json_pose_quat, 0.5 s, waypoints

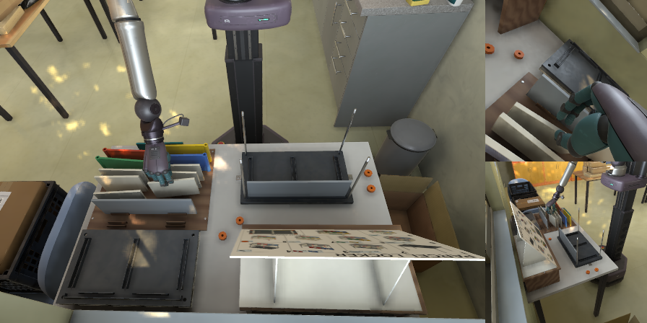R 566 -237 129, 0 0 -100, 99 10 0, 14, tips 15 32 124, 24 61 126, 6 61 126, -10 41 66, -21 39 60. Base. Camera 1058 71 917, -57 -6 -82, -3 100 -6
{"arm": {"position": [0.566, -0.237, 0.129], "rotation": [0.001, 0.670, 0.742, -0.001], "gripper": 0.014, "thumb": [0.015, 0.032, 0.124], "index": [0.024, 0.061, 0.126], "middle": [0.006, 0.061, 0.126], "ring": [-0.010, 0.041, 0.066], "little": [-0.021, 0.039, 0.060]}, "base": [0.000, 0.000, 0.000]}

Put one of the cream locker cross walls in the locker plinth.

{"arm": {"position": [0.566, -0.237, 0.103], "gripper": 0.015, "thumb": [0.015, 0.033, 0.125], "index": [0.024, 0.060, 0.126], "little": [-0.021, 0.039, 0.059]}, "base": [0.000, 0.001, 0.000]}
